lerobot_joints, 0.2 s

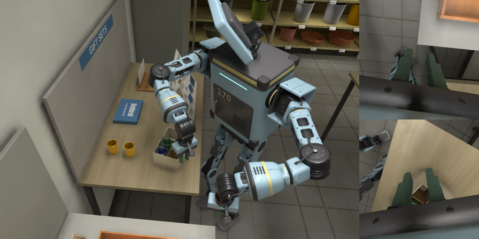R joints 102 6 -105 88 -86 75 -3, 418 32 157, 0 0 -100, 99 -10 0, 24. L joints 107 52 -113 90 95 -73 -105, 494 346 157, 0 0 -100, 63 -78 0, 24. Torso joints 511. Base. Camera 972 651 1162, -48 -57 -67, -78 63 2
{"right_j1.pos": 102.1, "right_j2.pos": 6.0, "right_j3.pos": -105.4, "right_j4.pos": 88.1, "right_j5.pos": -86.2, "right_j6.pos": 75.0, "right_j7.pos": -2.9, "right_grip.pos": 22, "left_j1.pos": 106.9, "left_j2.pos": 51.6, "left_j3.pos": -113.1, "left_j4.pos": 89.5, "left_j5.pos": 95.1, "left_j6.pos": -73.1, "left_j7.pos": -104.9, "left_grip.pos": 22, "t1.pos": 510.8, "forward.pos": 0.0, "left.pos": 0.0, "turn_left.pos": 0.0}

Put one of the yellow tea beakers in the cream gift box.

{"right_j1.pos": 102.2, "right_j2.pos": 8.7, "right_j3.pos": -105.6, "right_j4.pos": 89.5, "right_j5.pos": -86.4, "right_j6.pos": 74.9, "right_j7.pos": -6.0, "right_grip.pos": 22, "left_j1.pos": 106.9, "left_j2.pos": 51.5, "left_j3.pos": -113.1, "left_j4.pos": 89.5, "left_j5.pos": 95.1, "left_j6.pos": -73.2, "left_j7.pos": -104.8, "left_grip.pos": 22, "t1.pos": 510.8, "forward.pos": 0.0, "left.pos": 0.0, "turn_left.pos": 0.0}
